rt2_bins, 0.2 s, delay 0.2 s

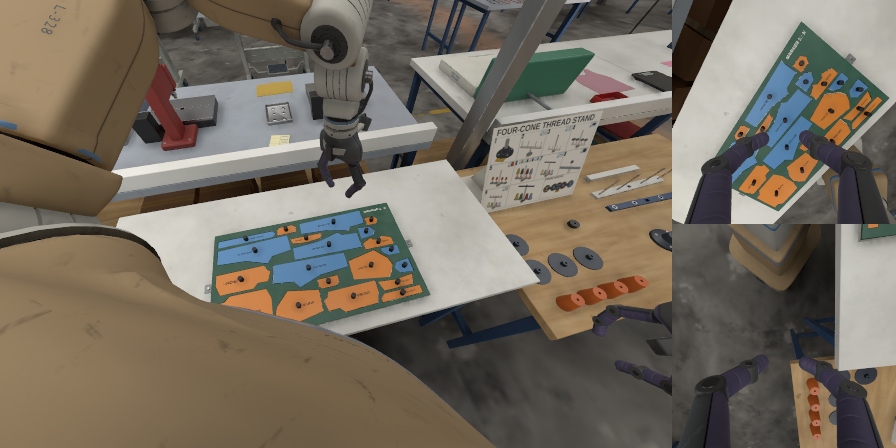R 329 -358 180, 0 1 -100, 84 54 0, 34, tips 0 -26 146, 0 25 146. L 401 193 222, 0 0 -100, -18 -98 0, 34, tips 0 26 146, 0 -25 146. Base. Head 28 56. Camera 81 32 604, 49 26 -83, 47 -88 0

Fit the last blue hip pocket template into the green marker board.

1 128 128 128 128 128 128 186 128 128 128 128 128 128 128 128 128 128 128 128 186 128 128 128 128 128 128 128 128 128 128 128
